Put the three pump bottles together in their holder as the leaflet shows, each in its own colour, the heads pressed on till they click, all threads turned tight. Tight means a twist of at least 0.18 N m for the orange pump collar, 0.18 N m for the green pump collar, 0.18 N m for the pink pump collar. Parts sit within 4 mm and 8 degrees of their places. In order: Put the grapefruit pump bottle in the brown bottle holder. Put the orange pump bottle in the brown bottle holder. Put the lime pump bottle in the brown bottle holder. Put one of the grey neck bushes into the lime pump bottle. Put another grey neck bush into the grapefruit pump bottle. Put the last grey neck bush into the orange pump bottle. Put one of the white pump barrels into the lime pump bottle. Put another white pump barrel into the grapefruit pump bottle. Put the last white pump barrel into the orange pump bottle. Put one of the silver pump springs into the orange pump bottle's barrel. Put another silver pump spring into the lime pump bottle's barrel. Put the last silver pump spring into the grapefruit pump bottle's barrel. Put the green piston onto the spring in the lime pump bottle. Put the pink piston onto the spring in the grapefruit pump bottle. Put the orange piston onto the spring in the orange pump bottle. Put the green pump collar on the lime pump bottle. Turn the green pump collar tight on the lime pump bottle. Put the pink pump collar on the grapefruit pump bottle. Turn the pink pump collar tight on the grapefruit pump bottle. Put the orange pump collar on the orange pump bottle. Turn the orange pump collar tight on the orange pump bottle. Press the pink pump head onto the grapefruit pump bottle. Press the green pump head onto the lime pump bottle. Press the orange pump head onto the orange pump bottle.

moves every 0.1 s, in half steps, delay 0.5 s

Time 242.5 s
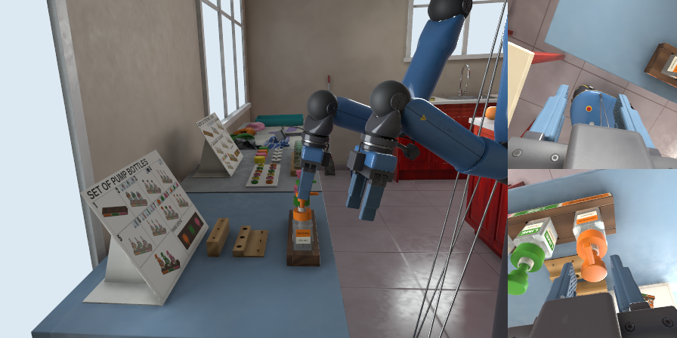C514 R530581486479598502487499401045e608542527 L552576435476597497486500599059e637555446

R500466549475572510500
R500464547473572511500
R500464547473572509500
R500464547471570509500
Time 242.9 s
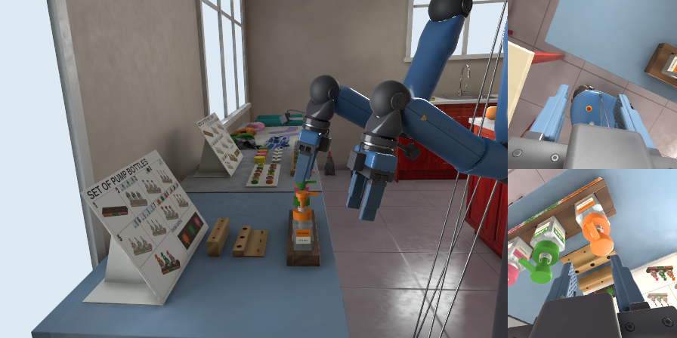C514 R530571493473596500450486414045e610544531 L552576435476597497486500599059e637555446

R500466549471570509500
R500464549469570507500
R500464549467570508500
R500464547465568508500
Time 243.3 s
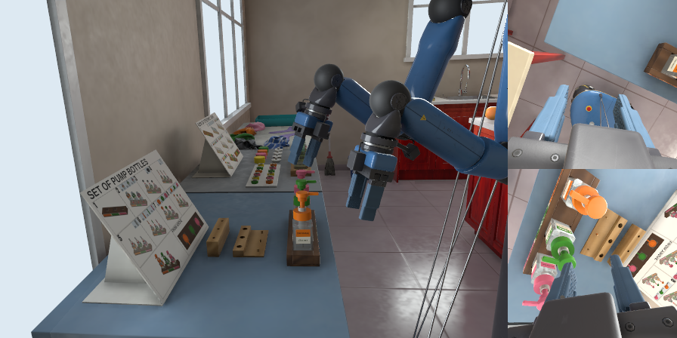C514 R530563504465594498416467458045e613547536 L552576435476597497486500599059e637555446

R502464546463566506500
R502464546463566506500
R500464549463566506500
R500464549459566507500
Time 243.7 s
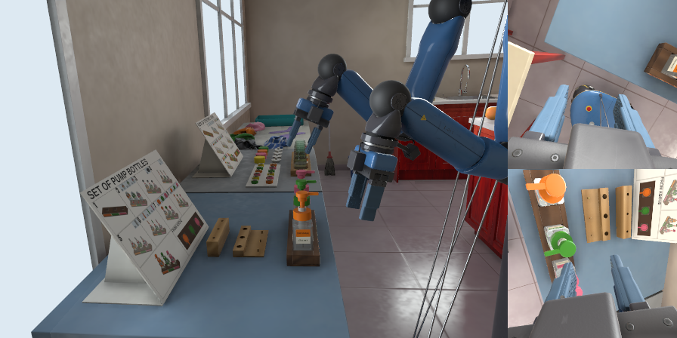C514 R530555515457590497411458516045e615548541 L552576435476597497486500599059e637555446

R500464547458564505500
R499466545458560505500
R499470541462554504500
R501478530472540503500
